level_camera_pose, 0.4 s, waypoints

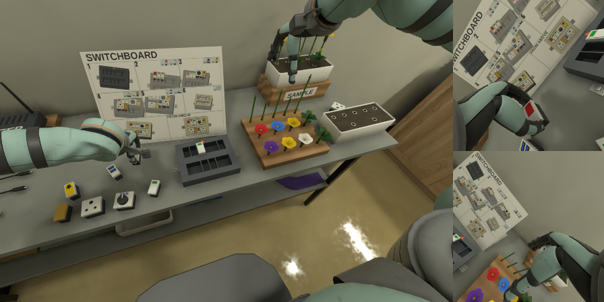R 135 226 409, 0 100 0, -30 0 95, 81, tips 13 -10 103, 18 89 104, 3 90 105. L -257 475 331, -8 100 -2, 17 -1 -99, 40, tips 13 -14 105, 17 -66 105, 3 -66 105. Base. Camera 552, 3 80 59, 100 -4 0
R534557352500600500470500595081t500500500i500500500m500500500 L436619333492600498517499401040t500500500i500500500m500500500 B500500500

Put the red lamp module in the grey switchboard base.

L460617340483598495528500404025t502479496i500514498m500507499
